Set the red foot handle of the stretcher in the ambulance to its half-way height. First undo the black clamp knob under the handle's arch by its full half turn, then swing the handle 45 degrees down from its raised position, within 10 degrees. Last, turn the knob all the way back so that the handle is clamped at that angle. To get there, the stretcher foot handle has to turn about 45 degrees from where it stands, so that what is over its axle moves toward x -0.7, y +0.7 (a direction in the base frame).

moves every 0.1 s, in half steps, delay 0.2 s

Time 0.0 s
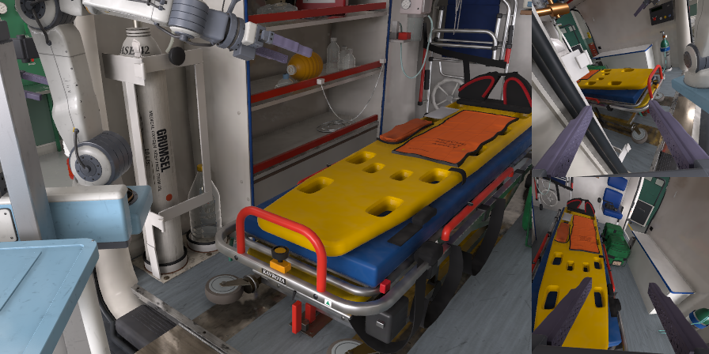C523 R516538510583537542552474419080e391508497 L347567576597524492487521403080e304514521

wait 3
R500502500e502490501 Le498492505
Re503480499 L500502500e498486510
Re503472499 Le496480514
Re504470500 Le495478515
Re505466498 Le495476517
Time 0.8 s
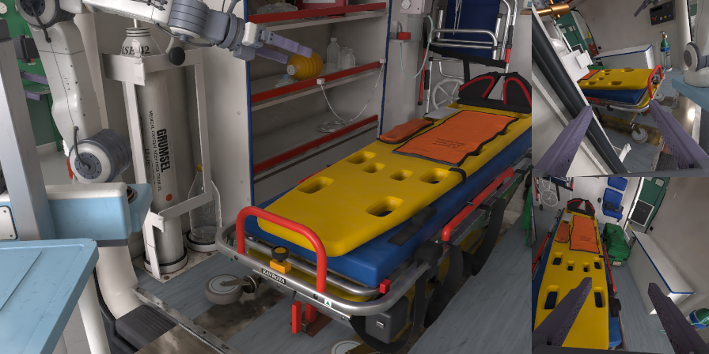C523 R516538510583537542552474419080e392505497 L347568576597524492487521403080e304512523

Re507460499 Le494472519
Re510454498 Le492468523
Re512450499 Le491466525
Re514446498 Le492466527
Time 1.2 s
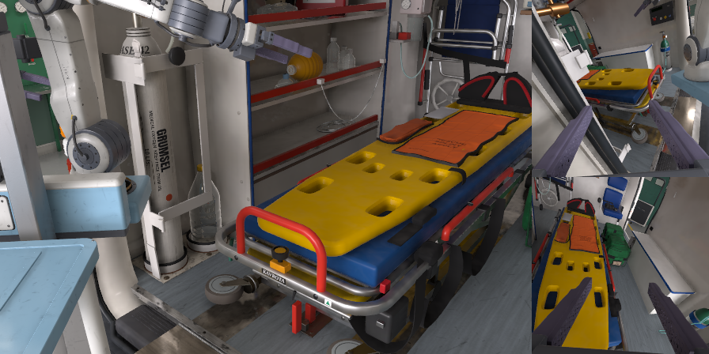C523 R516538510583537542552474419080e393499497 L347568576597524492487521403080e303508526

Re517446497 Le492466529
R500502500e519444495 Le492466529
Re521444496 Le491468531
Re524444495 Le491468531
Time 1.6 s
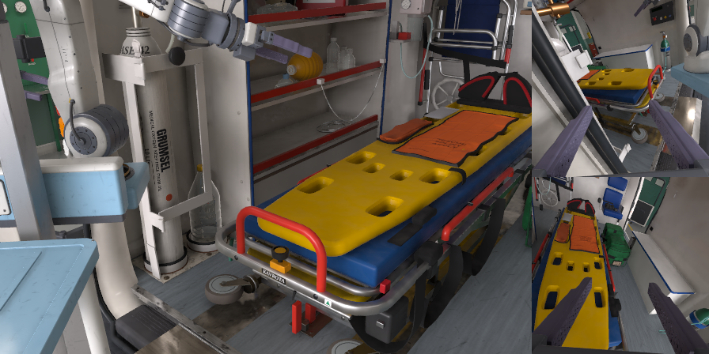C523 R516538510583537542552474419080e396490496 L347568576597524492487521403080e301502531

Re527444494 Le491470531
Re528444495 Le491470531
Re531444494 Le491472531
Re534444493 Le491474531
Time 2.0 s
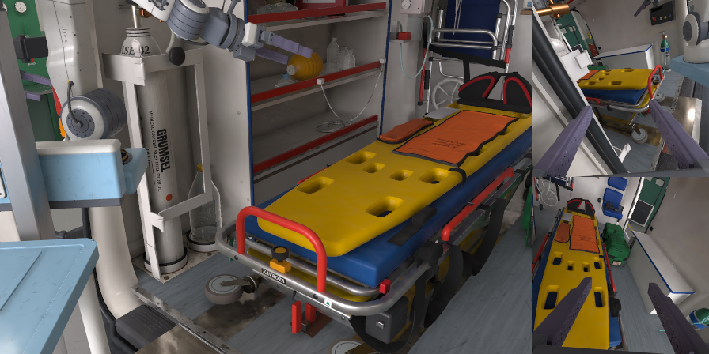C523 R516538510583537542552474419080e400480496 L347568576597524492487521403080e299497536

Re534446493 Le491474531
Re534450493 Le492478527
R500498500e531458494 Le492480523
Re527466494 Le494484519
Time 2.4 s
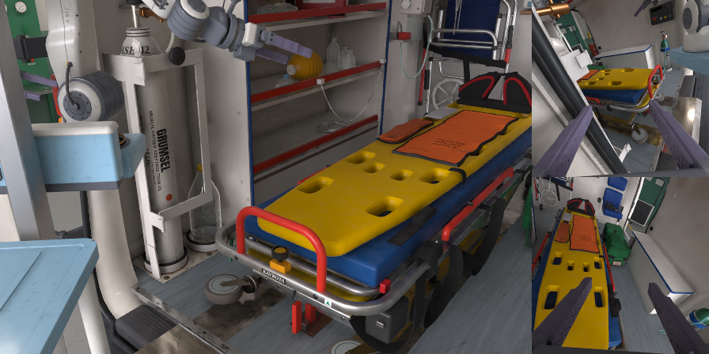C523 R516538510583537542552474419080e406471494 L347568576597524492487521403080e298492541

Re522472494 L500498500e495486515
Re517478497 Le497490512
hold
Re507490499 Le498494505
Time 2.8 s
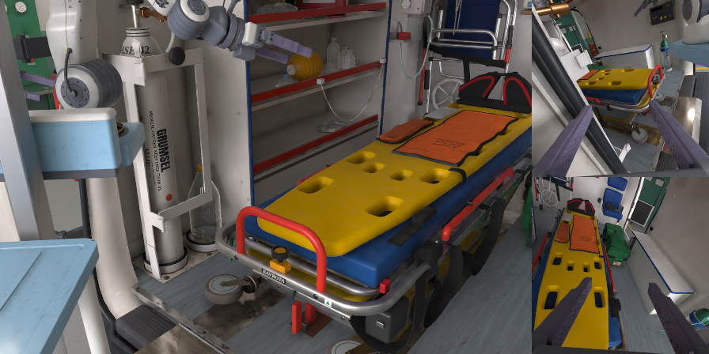C523 R516538510583537542552474419080e410465494 L347568576597524492487521403080e297490544

R500498500
hold
hold
hold
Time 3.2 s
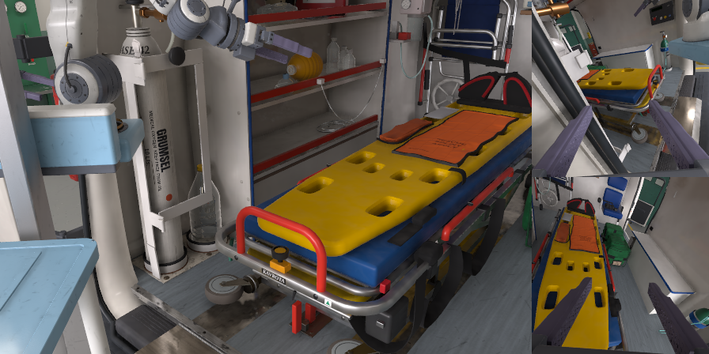C523 R516538510583537542552474419080e411464493 L347568576597524492487521403080e296490545

R499504497493498501500
R497510497484492502500
R493524495469486501500
R491536491455478504500
R488552488440472506500
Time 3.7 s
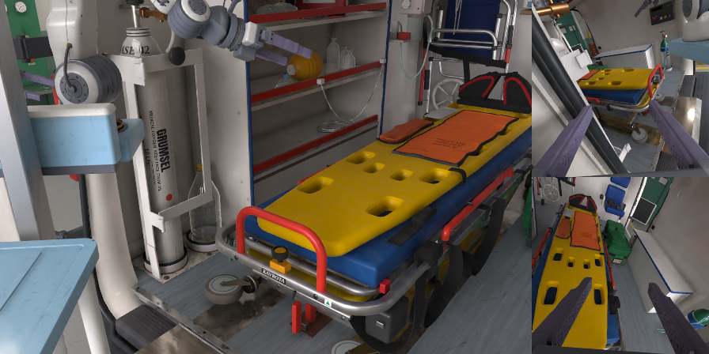C523 R516540509581540542555468423080e411464493 L347568576597524492487521403080e297490545

R487562485428468510500
R486568483423466510500
R487568481422466509500
R487566479422464507500
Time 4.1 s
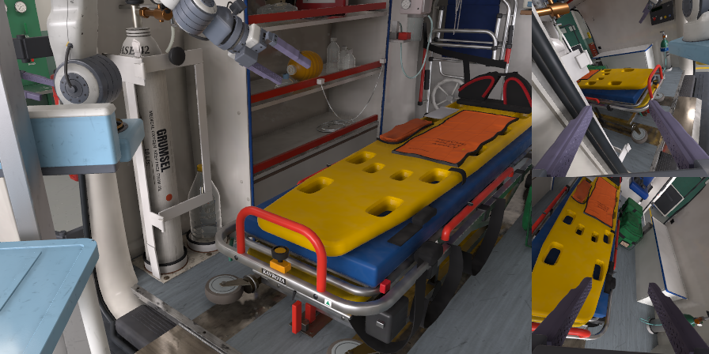C523 R513550507572559536569446451080e412464493 L347568576597524492487521403080e297490545

R488564477423462505500
R488564477423460505500
R489562475424458504500
R487560475427454503500
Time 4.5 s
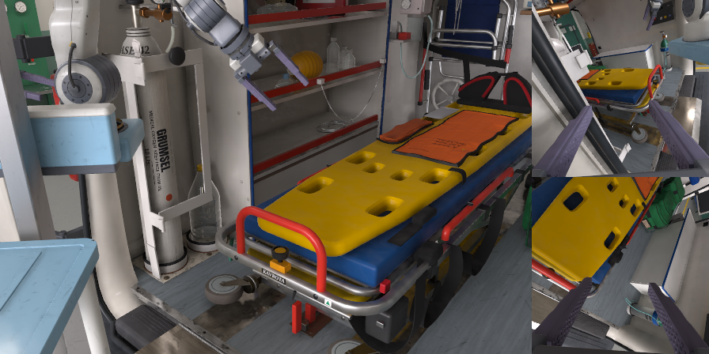C523 R511561503563575520577437495080e416465494 L347567576597524492487521403080e297490545

R487560475429450503500
R485562474432448505500
R485564476436444507500
R483566475440442508500
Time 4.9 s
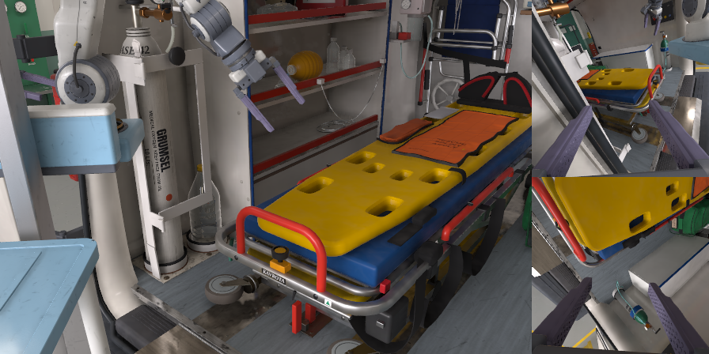C523 R509571499558581503572446543080e422466495 L347567576597524492487521403080e297490545

R482570477441438509500
R478576480447434512500
R476578481450430513500
R473584482455428517500
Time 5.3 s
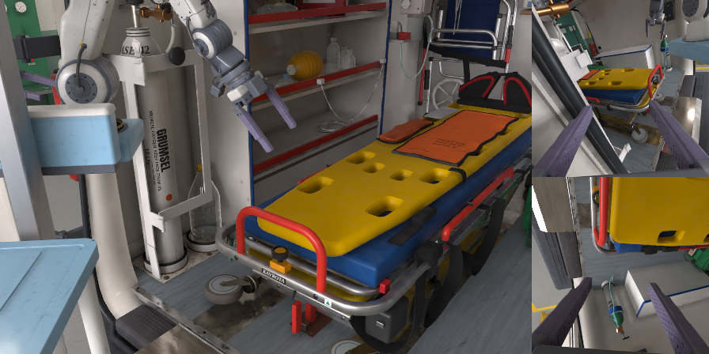C523 R506583495555584494551472581080e432468496 L347567576597524492487521403080e297490545

R471588483461426520500
R469594486467424520500
R467598490473422521500
R469602495480418520500
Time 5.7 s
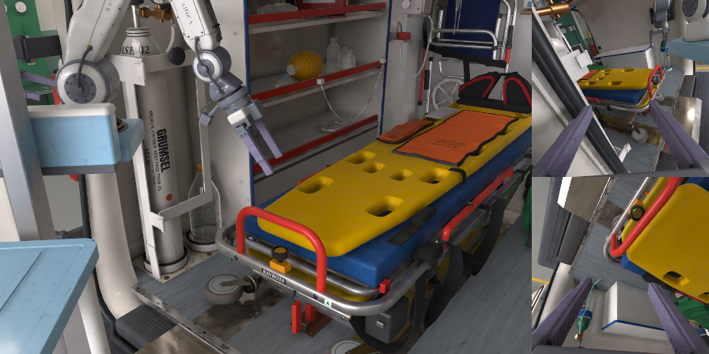C523 R502598492548588495513498599080e445473495 L347567576597524492487521403080e297490545

R472606499487416519480
R479610504494416515500
R483614510502418510500
R495618517509420504500
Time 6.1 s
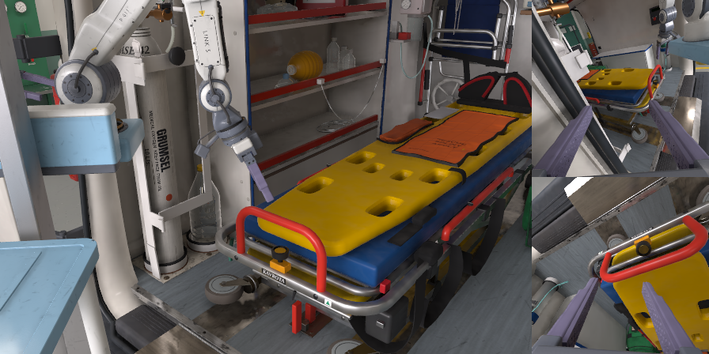C523 R497616492537593508464506593060e461485488 L347567576597524492487521403080e297490545

R502620525516422498500
R514616532522426490500
R520612539526432485500
R523596541526446485500
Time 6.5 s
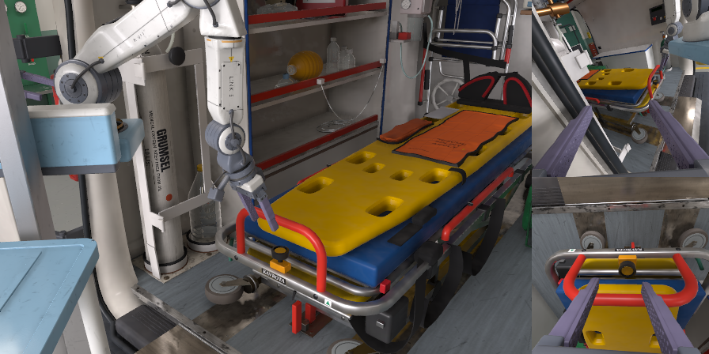C523 R497636495528591530426501567060e476505477 L347567576597524492487521403080e297490545

R522578538522460486500
R519554530516476489500
R514534522510486493500
R508516512
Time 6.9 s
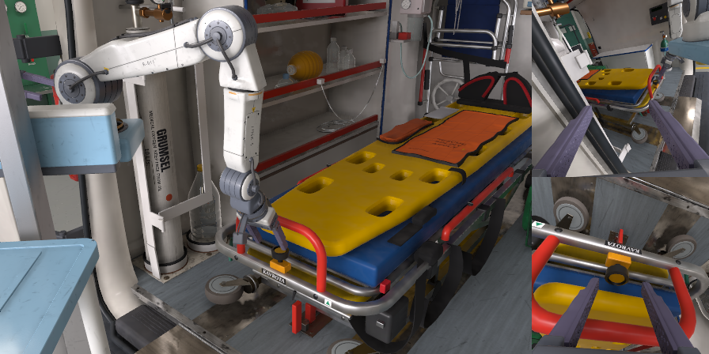C523 R501651502525584549411500545060e483525471 L347567576597524492487521403080e297490545

R504506506
hold
hold
hold
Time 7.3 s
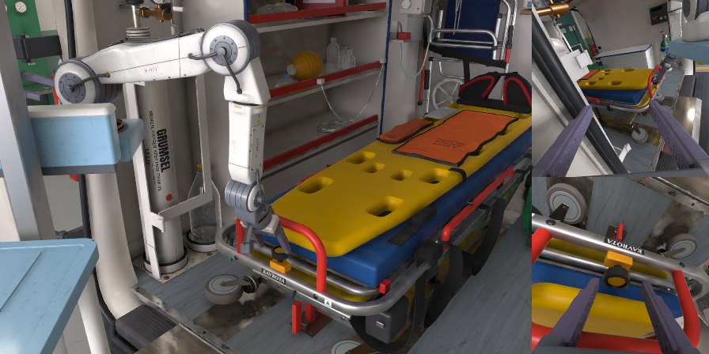C523 R502653503524582551410500543060e484528472 L347567576597524492487521403080e297490545

R503506503503500497497
R507514510506500496497
R511524516511500494500
R515532520514500493500
R517534521516500494500
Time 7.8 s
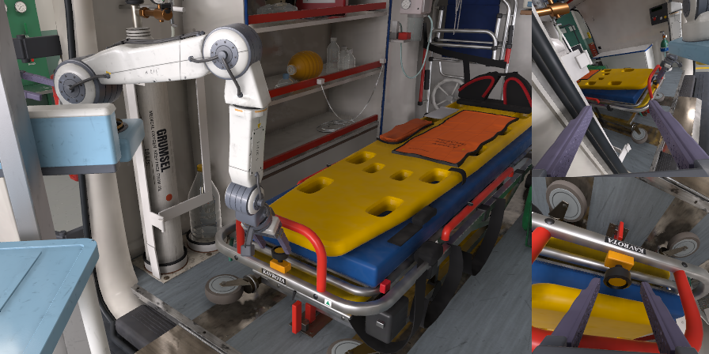C523 R503655505526580554410500543057e484531471 L347567576597524492487521403080e297490545

R515530520514500493500
R511522516511500494500
R507516510
hold
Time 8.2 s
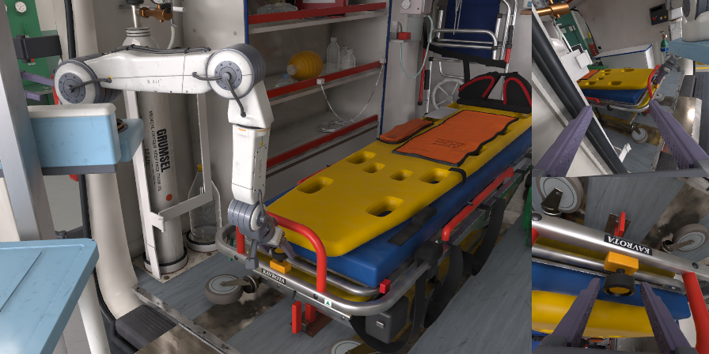C523 R506661508528574560409500542057e485540470 L347567576597524492487521403080e297490545

R502504501503500499460
R500500500500500500460
R500500500500500500460
R500500500500500500490
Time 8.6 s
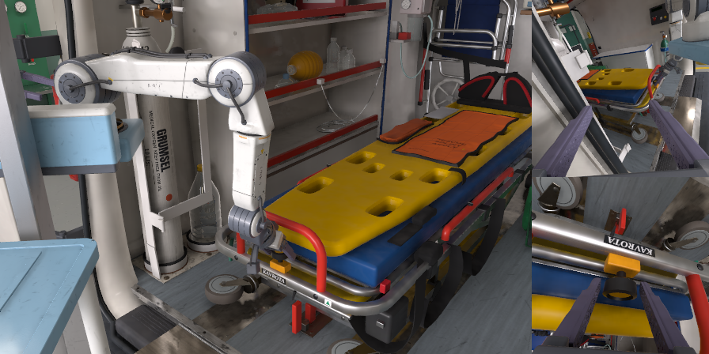C523 R506662509529573562409500542046e486542470 L347567576597524492487521403080e297490545

R500500500500502500490
R500500500500508500490
R500498500503518499500
R502498501505532498500
R502498501509544495500
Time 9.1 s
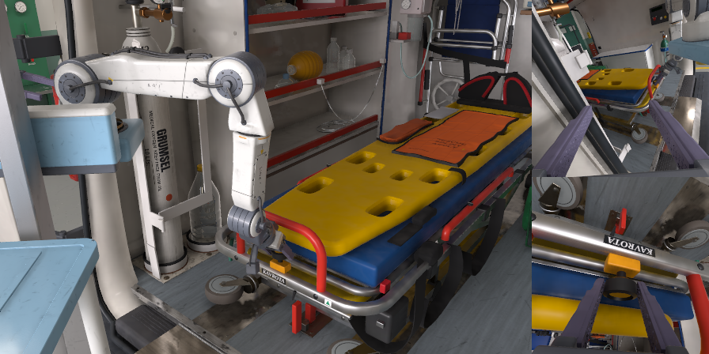C523 R506662509531573561411500546046e486542470 L347567576597524492487521403080e297490545

R503498499510548493500
R503498499513550490500
R503498499513550486500
R503498499514550484500
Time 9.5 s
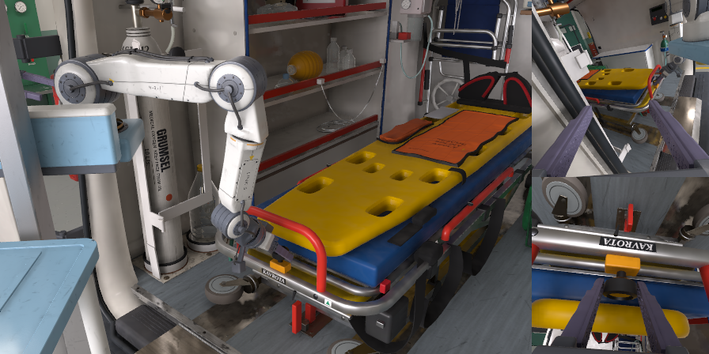C523 R507662509549569554426500567046e486545471 L347567576597524492487521403080e297490545

R503498499512548483500
R501498498513548481500
R501498498511548481500
R502498496509548480500
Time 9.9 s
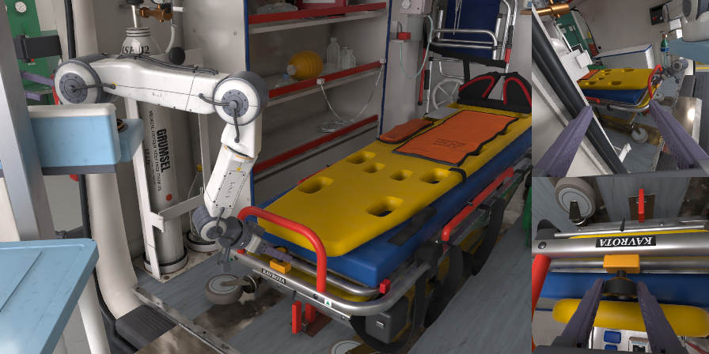C523 R507661508569559542448500585046e487554477 L347567576597524492487521403080e297490545

R500498496505550483500
R500500496505550485500
R498500495501548487500
R497500497500544489500
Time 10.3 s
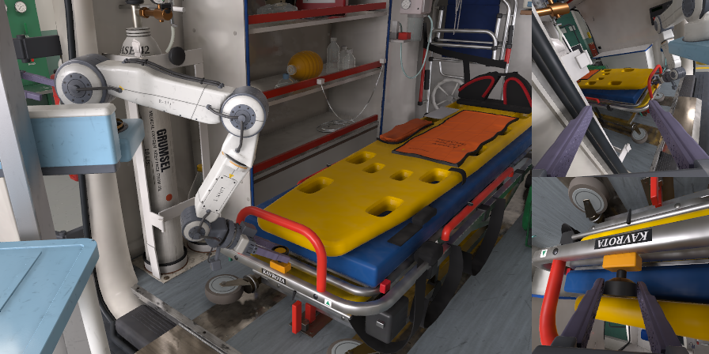C523 R508661508584550522475500597046e488564494 L347567576597524492487521403080e297490545

R497500497499534493500
R496500498499524497500
R496500498498514499500
hold
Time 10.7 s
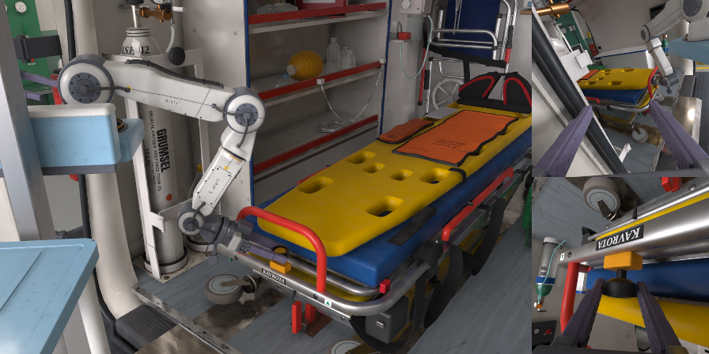C523 R508661507589545504496499600046e485567512 L347568576597524492487521403080e297490545

hold
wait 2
R500500500500500500500
hold
hold
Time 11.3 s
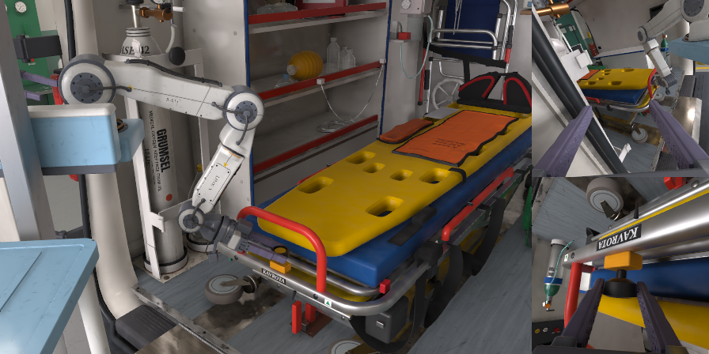C523 R508661507589545502498499600046e484567515 L347567576597524492487521403080e297490545

hold
R500500500500500500513
hold
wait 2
R500500500500498500500
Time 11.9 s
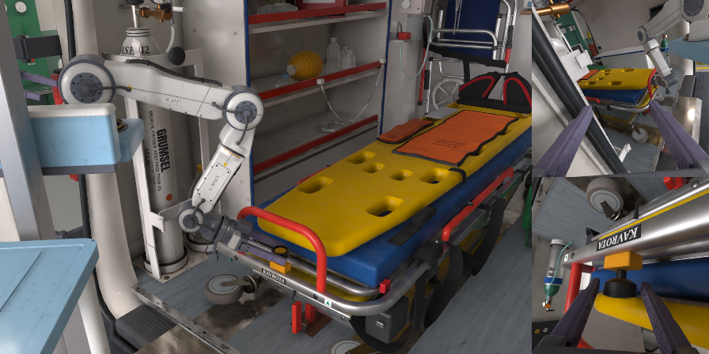C523 R508661507589546502498499600059e484567515 L347567576597524492487521403080e297490545

R497500501498490499500
R497500503498478504500
R497502503499460508500
R497500503498444514500
R496500505496434520500
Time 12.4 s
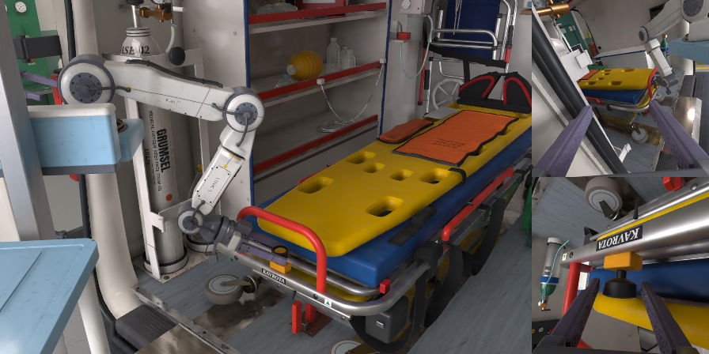C523 R508661508588546508491500600059e486566506 L347567576597524492487521403080e297490545

R496496505492430523500
R495498507487428525500
R495500502482428525500
R493500501481428524500
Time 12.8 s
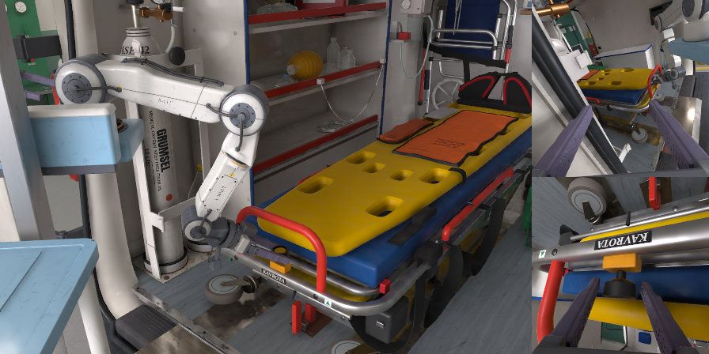C523 R507661509574556536456500590059e487555478 L347567576597524492487521403080e296490545

R494500499480430520500
R496502498485434515500
R496502498487444510500
R498502499493458506500
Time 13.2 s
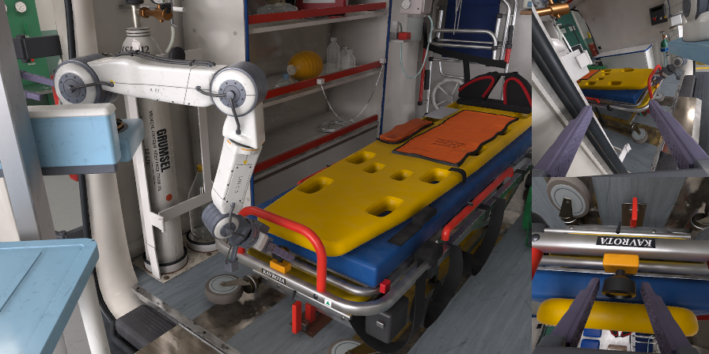C523 R506661509546569555423500564059e486543471 L347567576597524492487521403080e297490545

R497500501497474503500
R500502500500486500500
R499500502500494500460
R500500500500498500460
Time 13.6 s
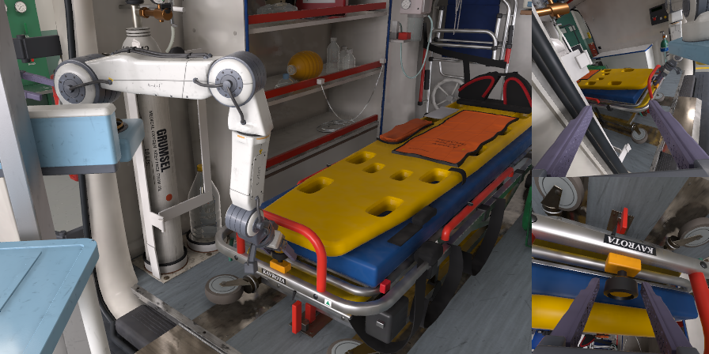C523 R506662509530573561410500544059e486542470 L347567576597524492487521403080e297490545

R499500502500500500460
R500500500500500500490
R501500498500504500490
R503500499500512500490
R503498499503524499500
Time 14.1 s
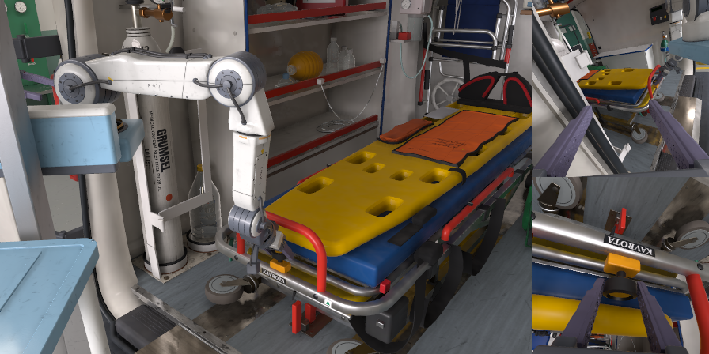C523 R506662509529573562409500542045e486542470 L347567576597524492487521403080e297490545

R503498499506536496500
R503498499510544493500
R503498499510548491500
R503498499513550490500
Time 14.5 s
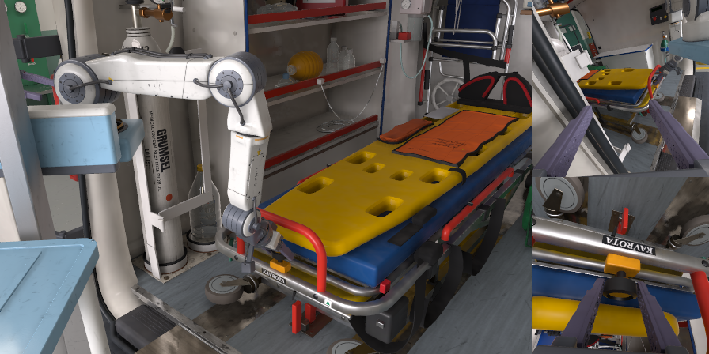C523 R506662509538572558416500555046e486543471 L347567576597524492487521403080e297490545

R503498499515550487500
R503496499515548485500
R503498499515548485500
R501498498514548484500
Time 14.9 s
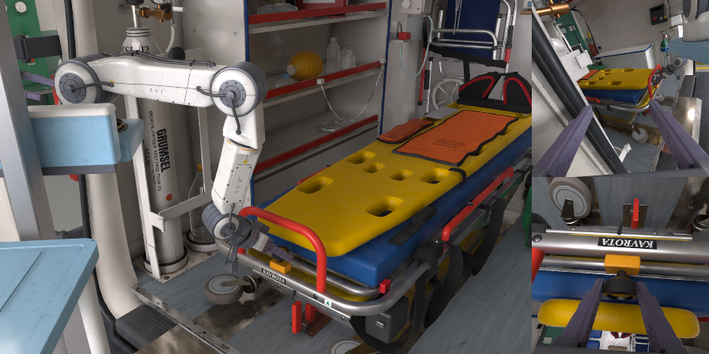C523 R507662509559565548436502577046e487550474 L347567576597524492487521403080e297490545

R501498498514548482500
R501498498512548483500
R499498497512550483500
R499500497508550486500
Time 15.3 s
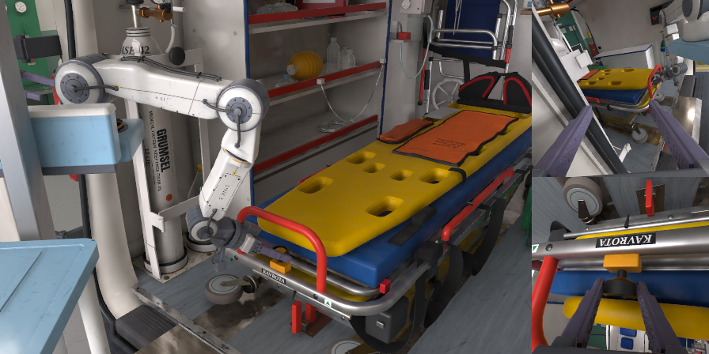C523 R508661508577554533459502591046e488560486 L347567576597524492487521403080e297490545

R499500497507546488500
R497500497506540492500
R496500498504532495500
R496500498505522498500
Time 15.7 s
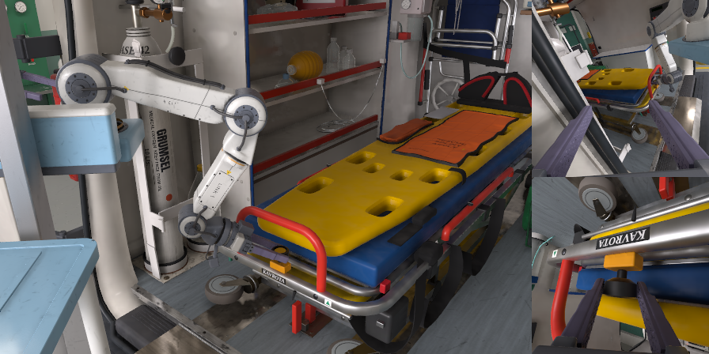C523 R508661508588547511486502599046e486567508 L347567576597524492487521403080e297490545

R496500500504512500500
hold
hold
hold
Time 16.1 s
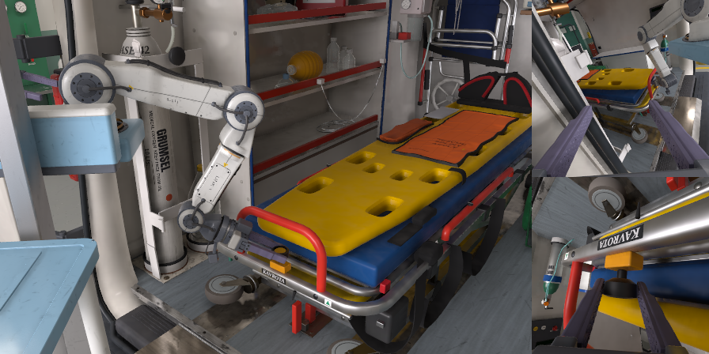C523 R508661507589545501498502600045e484567516 L347567576597524492487521403080e297490545

R500500500500500500500
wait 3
R500500500500500500513
hold
hold
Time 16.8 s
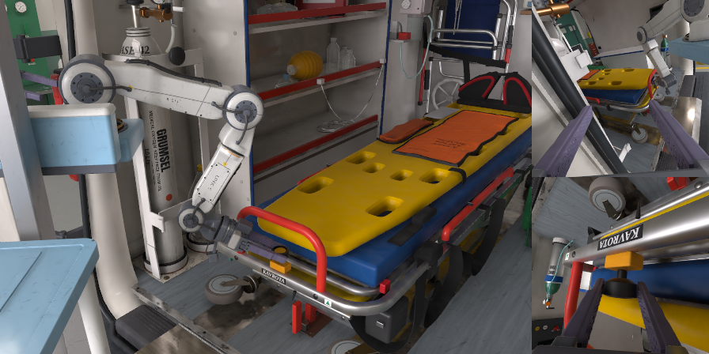C523 R508661507589545501498502600057e484567516 L347567576597524492487521403080e296490545

hold
R499500502500498500500
R497500503504492502500
R497500503503480503500
R495502502503464508500
R497500503499448513500
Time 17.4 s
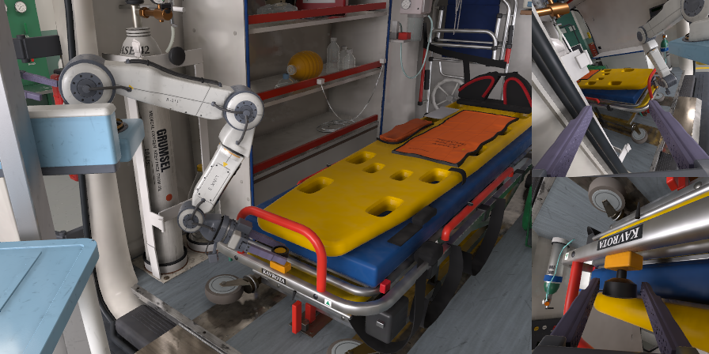C523 R508661508589546503496501600058e485567512 L347568576597524492487521403080e297490545

R496500505496436518500
R498498505492430523500
R496498505489428526500
R494498504484428526500
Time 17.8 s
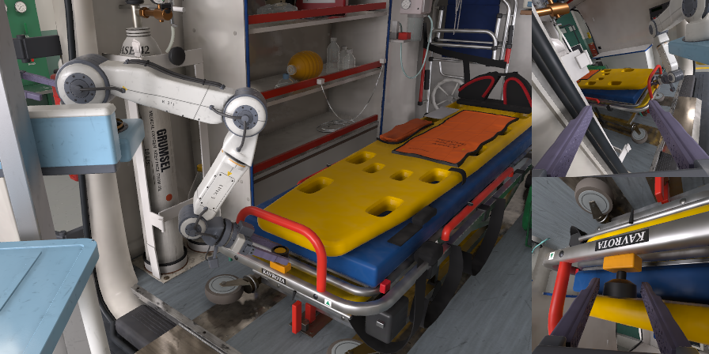C523 R508661508580553528467500595058e488560485 L347567576597524492487521403080e297490545

R493500501482428525500
R494502499480428520500
R496502498483432514500
R496502498487442510500
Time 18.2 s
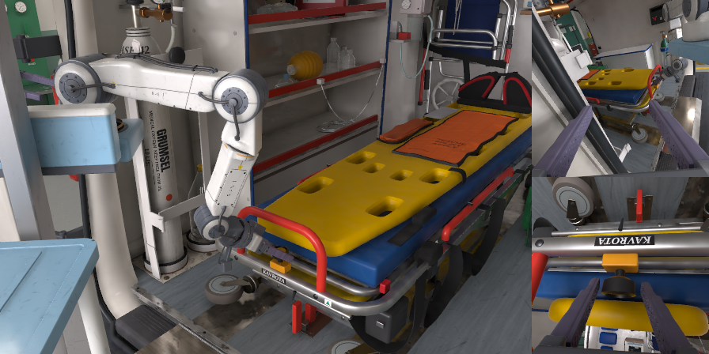C523 R507661509555566551432500573058e486546472 L347567576597524492487521403080e297490545

R498502499490456507500
R498502499494470504500
hold
R497500501500494500460
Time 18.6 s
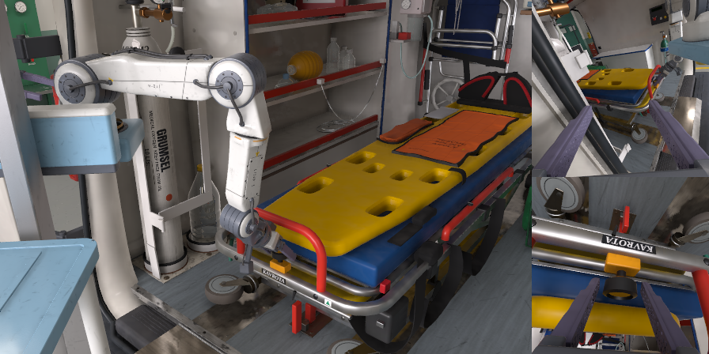C523 R506662509533573560412500547058e486542470 L347567576597524492487521403080e297490545

R499500502502498501460
R500500500502500501460
R500500500500500500490
R500500500500502500490
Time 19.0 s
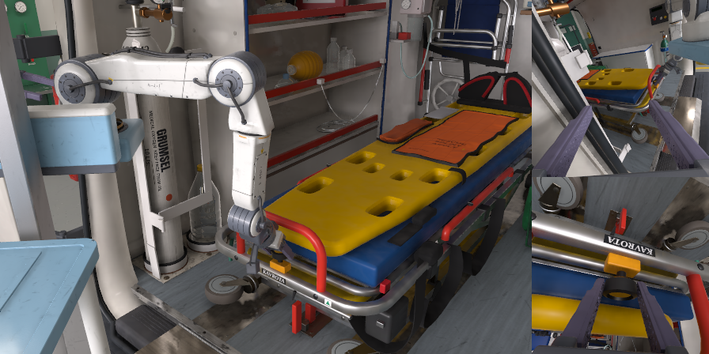C523 R506662509529573561410500543046e486542470 L347567576597524492487521403080e297490545

R501500498500510500490
R503498499503520499500
R503498499505534498500
R503498499509544495500
R503498499512548492500
